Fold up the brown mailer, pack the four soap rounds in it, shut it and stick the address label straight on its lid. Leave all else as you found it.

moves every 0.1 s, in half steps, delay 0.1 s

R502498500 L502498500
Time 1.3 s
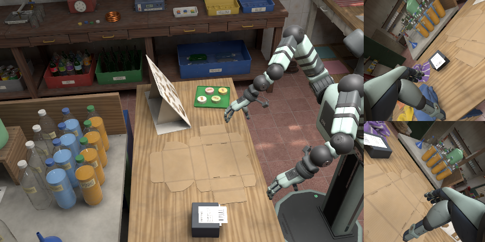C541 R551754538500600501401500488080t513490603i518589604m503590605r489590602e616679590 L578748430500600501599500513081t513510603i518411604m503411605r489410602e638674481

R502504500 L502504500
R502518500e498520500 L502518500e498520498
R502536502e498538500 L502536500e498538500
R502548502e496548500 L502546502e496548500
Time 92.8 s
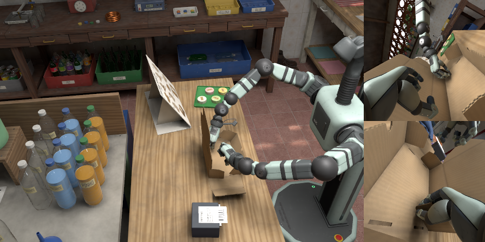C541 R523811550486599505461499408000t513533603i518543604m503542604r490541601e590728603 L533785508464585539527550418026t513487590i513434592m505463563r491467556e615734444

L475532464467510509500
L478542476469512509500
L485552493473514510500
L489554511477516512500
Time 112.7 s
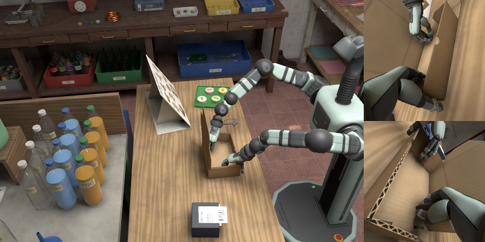C541 R523811550485599504461498408000t514533603i518543604m503542604r490542601e590729603 L547804504498599487589496455065t514496606i517420607m504417605r493410600e612718461

L497514470500534502500t499475498i500514501m500508500r497510503
L495514471498532502500t500485498i500509500m500509500r498512503
L496512476498528502500t501488498i500507500m499507500r497509503
L496512478498524500500t499519499i500497497m499511500r498517502
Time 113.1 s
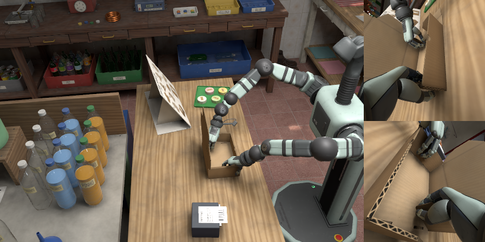C541 R523811550486599504461498408000t514533603i518543604m503542604r490542601e590728603 L546805501490599489574499433033t514472605i518431608m505421605r492413601e615721454

L494512479496522500500i500497496m499513499r498518501
L494512479496522500500t499522499i499496495m499511499r498518500
L496512480496522500500t500508499i499499497m499514498r498523498e499514488
L496510478496522500500t500505500i500498501m499511499r499521499
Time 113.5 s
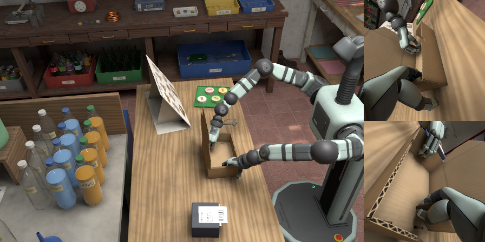C541 R523811550486599504461498408000t514533603i518543604m503542604r490542601e590728603 L545805500486598490558500419053t513492605i518428604m504424605r490419602e615722452

L494510479498520502500t500495500i500505502m500502500r500506501
L496508482500516504500t500488499i500509501m500502499
L496508484499514506500t501477496i500515499m500505499
L495506487499512508500t503466490i500522497m500511499r500506500
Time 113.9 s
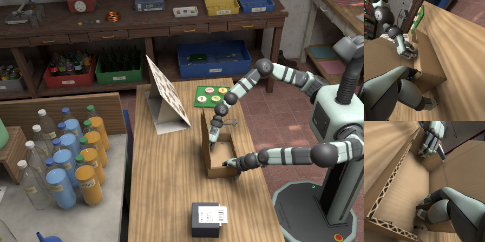C541 R523811550486599504461498408000t514533603i518543604m503542604r490542601e590728603 L544805499480598493544502410046t513485604i518429605m504424605r490421602e615724450

L495504487499512508500i499522496m500511499
L495504487501514508500t502482493i499522496m500510499r500506500
L495504487501514508500t500497500i499519496m500509499r500505500
L495502487501514508500t499502502i499520496m500511498
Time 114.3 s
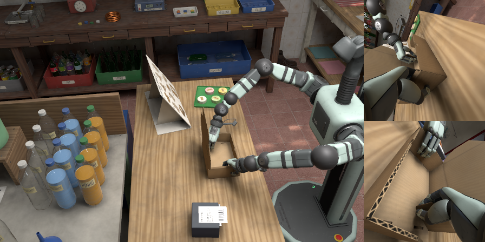C541 R523811550486599504461498408000t514533603i518543604m503542604r490542601e590728603 L543805499473596496532506405014t515458597i518434605m504430605r490427602e615726449

L493502487501516508500t501491496i499526493m500513497r500505500
L493502487501516508500t502487492i499527492m500512497r500506500
L497502490501512510500t502483489i499527491m500511497r500507499
L497502494505506513500t502481488i498530490m500513497r500507499
